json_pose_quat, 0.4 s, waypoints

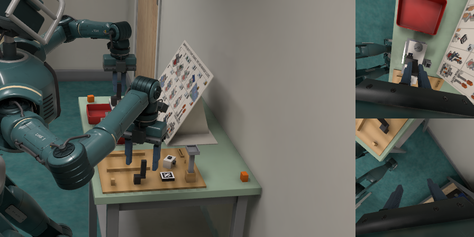R 369 -302 189, 0 0 -100, 86 -51 0, 64. L 377 260 175, 0 1 -100, 100 1 0, 15. Base. Camera 125 -1615 930, 22 88 -41, 97 -21 7
{"right": {"position": [0.369, -0.302, 0.189], "rotation": [0.002, -0.868, -0.496, 0.001], "gripper": 0.064}, "left": {"position": [0.377, 0.260, 0.175], "rotation": [0.001, -0.705, -0.709, -0.003], "gripper": 0.015}, "base": [0.000, 0.000, 0.000]}

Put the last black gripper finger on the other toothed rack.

{"right": {"rotation": [0.000, -0.868, -0.496, -0.003], "gripper": 0.026}, "left": {"position": [0.377, 0.259, 0.175], "gripper": 0.030}}
